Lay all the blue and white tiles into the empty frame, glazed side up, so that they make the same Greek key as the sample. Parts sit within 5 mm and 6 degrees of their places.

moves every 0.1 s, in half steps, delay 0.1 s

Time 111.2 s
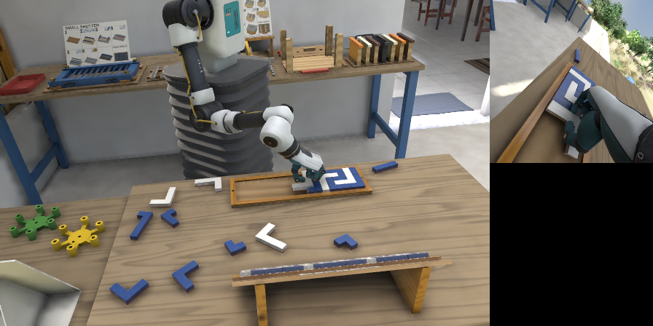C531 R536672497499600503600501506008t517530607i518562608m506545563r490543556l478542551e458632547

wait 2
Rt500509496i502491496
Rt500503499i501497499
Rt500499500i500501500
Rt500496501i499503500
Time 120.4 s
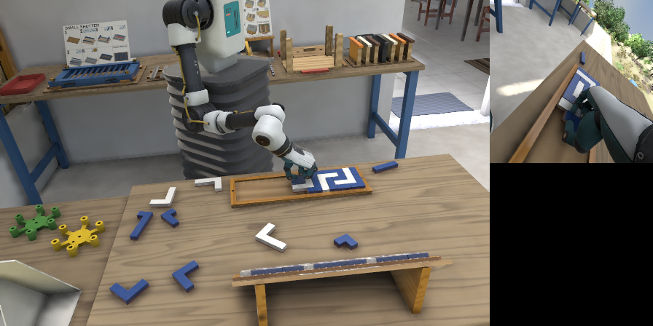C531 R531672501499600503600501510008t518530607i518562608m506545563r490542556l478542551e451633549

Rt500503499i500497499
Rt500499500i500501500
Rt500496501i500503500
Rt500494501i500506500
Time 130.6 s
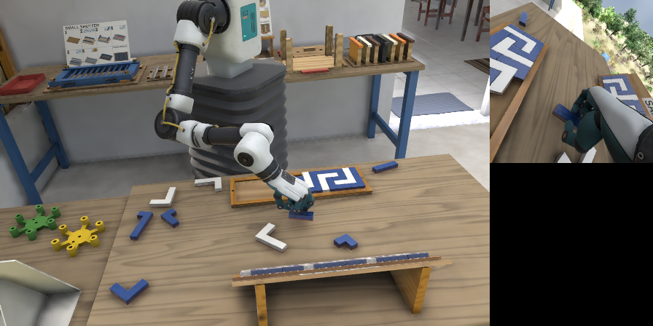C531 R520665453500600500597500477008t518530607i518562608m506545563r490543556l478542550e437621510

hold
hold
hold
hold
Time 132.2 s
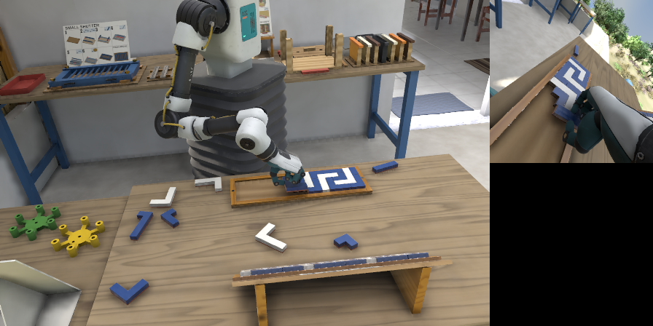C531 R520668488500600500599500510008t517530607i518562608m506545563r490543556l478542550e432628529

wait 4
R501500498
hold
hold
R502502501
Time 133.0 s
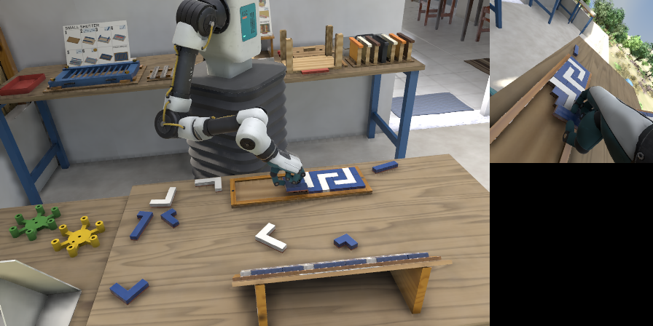C531 R520668488500600500599500510008t517531607i518562608m506545563r490543556l478542550e432628529

hold
hold
R503502503503506497500
R502502504504512495500
hold
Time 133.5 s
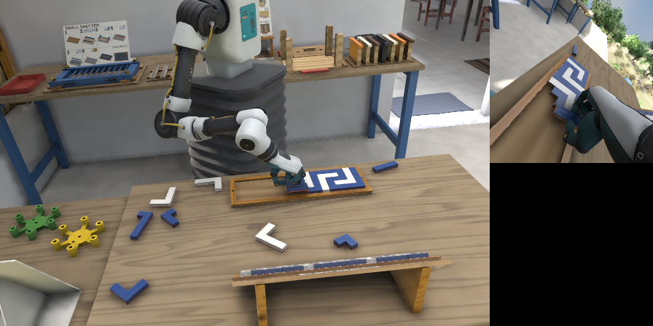C531 R520668488501600501600499507008t517531607i518562608m506545563r490543556l478542550e432628529

R500504503t502511494i503487493
R502506501
R502510501
R502512501
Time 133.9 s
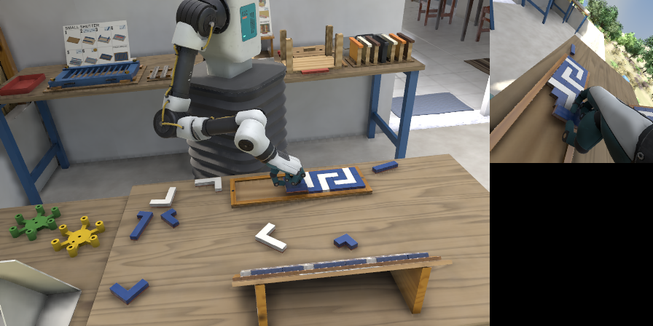C531 R520669488502600502600498505008t517530607i519562609m506545563r490543556l478542550e431628530

R502512501
R502508504500500500500
R501506508
R499506507
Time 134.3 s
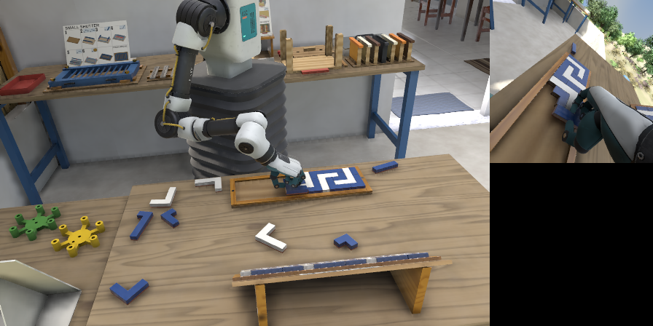C531 R520671489502600502600498505008t518530607i519562609m506545563r490543556l478542550e432628531

R502508504
R503508503
R504506501
hold
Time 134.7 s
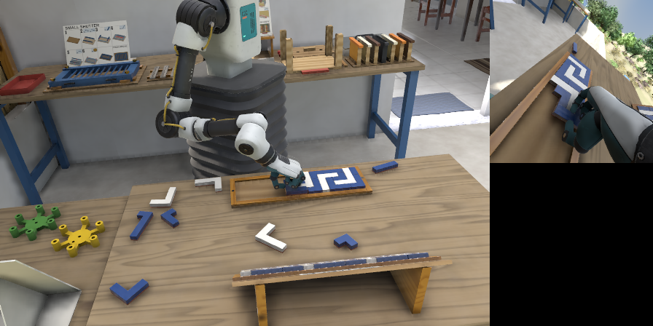C531 R520672489502600502600498505008t518530607i519562609m506545563r490543556l478542550e432629533

hold
hold
Rt500506497i500493497
Rt500499500i500499500
Rt500498500i500502500
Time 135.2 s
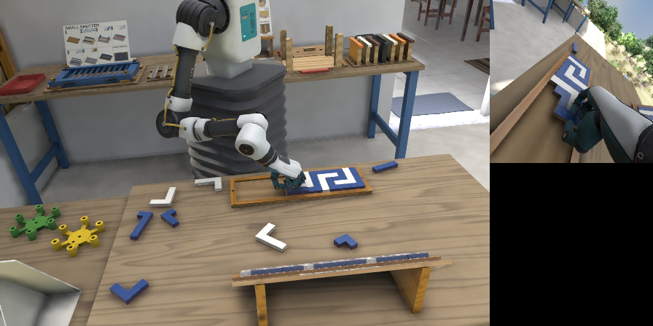C531 R520672489502600502600498505008t518530607i519562608m506545563r490543556l478542550e433629533

Rt500495501i500505500
Rt499495501i499507500m500499503r500499502l500499501
Rt500497500m500499506r500497504l501498505
Rt500499499i499504500m500500506r500499505l500499504
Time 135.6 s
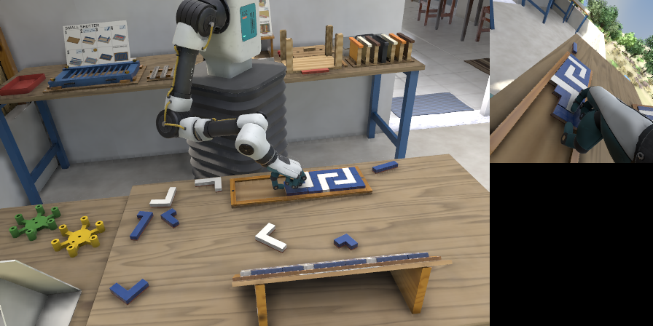C531 R520672489502600502600498505014t518526608i519566608m506544563r490543556l478542551e432629533

Rt500500499i499502499m500500506r500499503l501498504
R502494501i498501499m500500506r500500502l501499504
R502480501r500500502l501499504
R496468486500494500500i500499500r500500502
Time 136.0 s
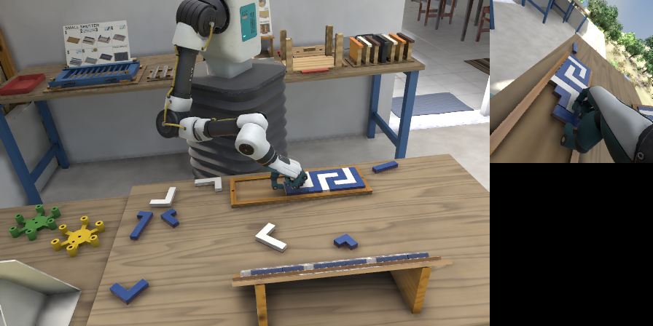C531 R520671489502600502600498505017t518525607i517570607m506544572r490541561l479539556e432629532

R485466459500480500500r500500502
R473476424499464502500r500500502l500500501
R462488391499450502500r500500502
R459496378499444502500
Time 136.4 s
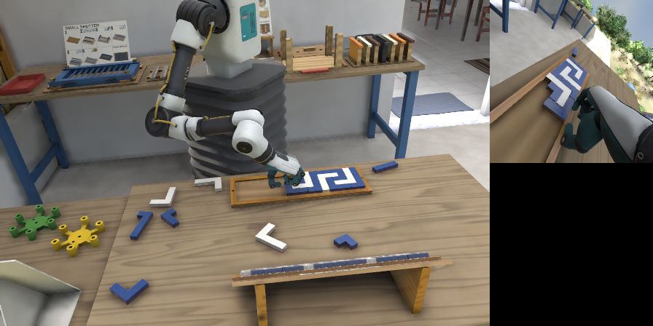C531 R517665480501600502598499520016t517525606i517569607m506544574r490541564l479539559e427621516

R460498381500446500500r500499501
R462500391500448500500
R466504408497454500500r500500501
R471508420497460500500
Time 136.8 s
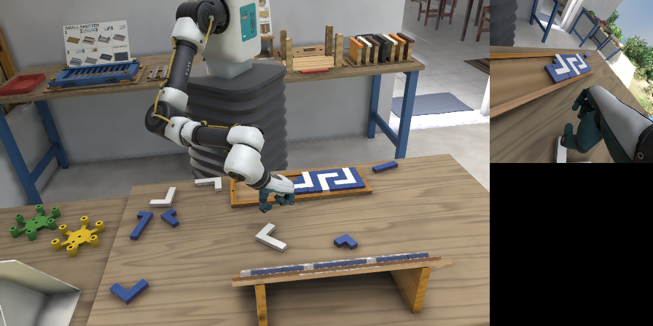C531 R508664455500600501583499556016t517525606i517569607m506544574r490540566l479539560e437611497

R475512431497466500500
R479518445499472502500
R486524464499480502500
R493520484
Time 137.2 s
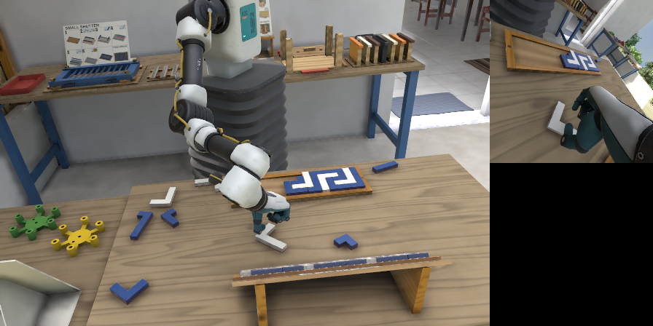C531 R502666439501600501566499575016t517525606i517569607m506544574r490540566l479539560e456607489

hold
hold
hold
hold
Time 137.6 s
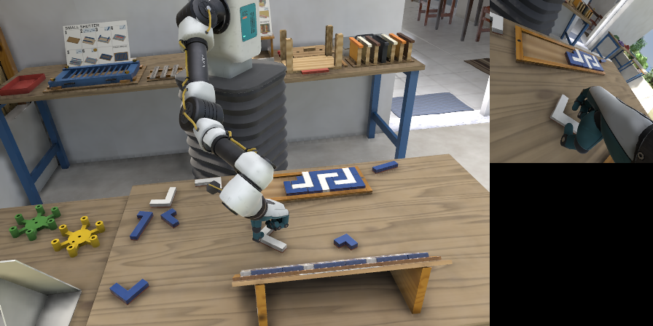C531 R501669437500600500562500578016t517525606i517569607m506544574r490540566l479539560e461605487

hold
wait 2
R500510506
R500520506
R500526503
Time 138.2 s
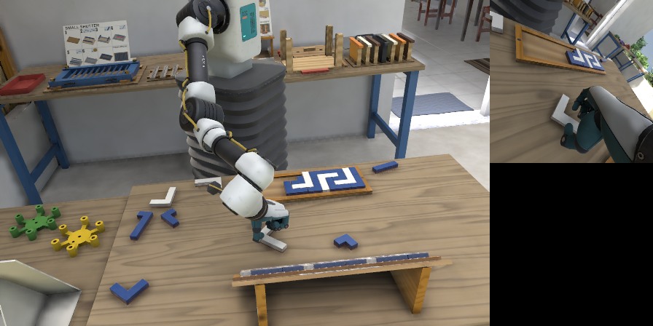C531 R501670437500600500562500578016t517525606i517569607m506544574r490540566l479539560e462605487

R502526501
R502522501
R500514503500498500500
R500506503
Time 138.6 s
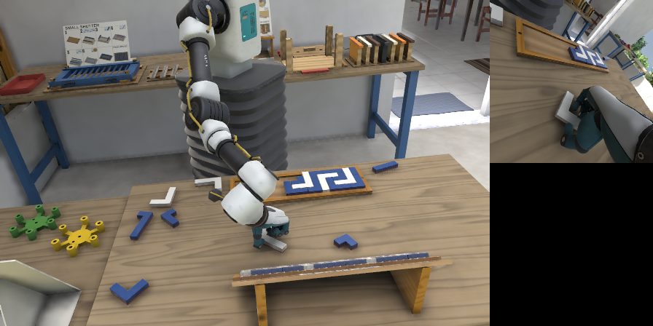C531 R501675437500600500562500578016t517525606i517569607m506544574r490540566l479539560e465605487

hold
hold
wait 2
R500500500
hold
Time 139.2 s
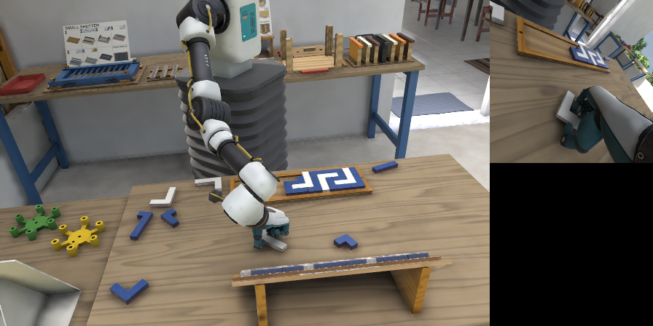C531 R501676437500600500562500579016t517525606i517569607m506544574r490540566l479539560e466604487

hold
R499500502
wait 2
Rt500505500i500495500
hold
Ri500495500
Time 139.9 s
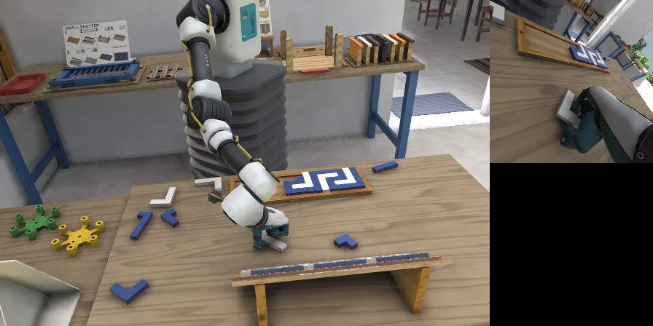C531 R501676437500600500562500579014t517526607i517568607m506544574r490540566l479539560e467604487

Rt500502500i501495500
Ri500500501
Rt500499499i500499499
Rt500504497i501495497m500500498r500500498l500500498
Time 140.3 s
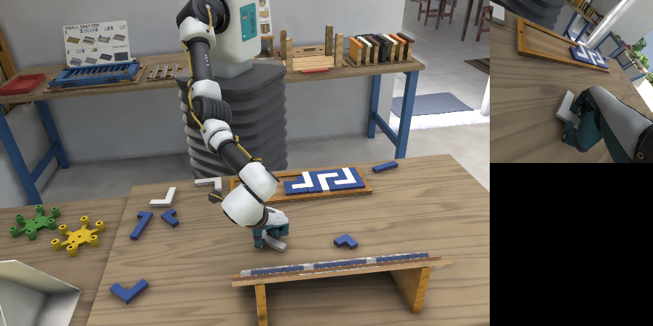C531 R501675437500600500562500579009t517529606i518563608m506544574r490540566l479539559e467604487

Rt501508496i502490495m500500497r500500497l501500497
R500496503t501509496i502490495m500500497
R500480503t501511496i502488495m500500497r500500497l501501497
R502462504500502500500m500500497r500500497
R504460520500508500500m500500497l500500498
